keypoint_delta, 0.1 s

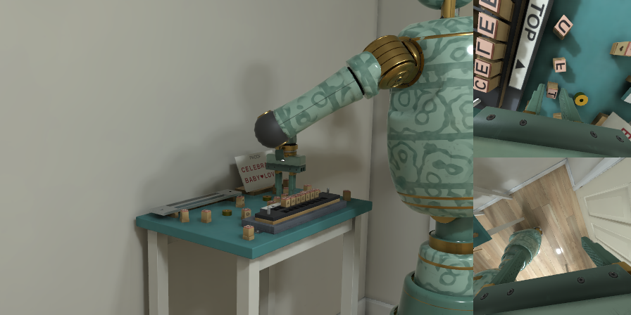R 728 96 2038, 0 100 0, 78 0 62, 110. L 148 406 1708, 0 100 0, -86 0 51, 30. Base. Camera 438, 0 17 99, 100 -1 0

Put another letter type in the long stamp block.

R500500500 L501502500500501501500501501
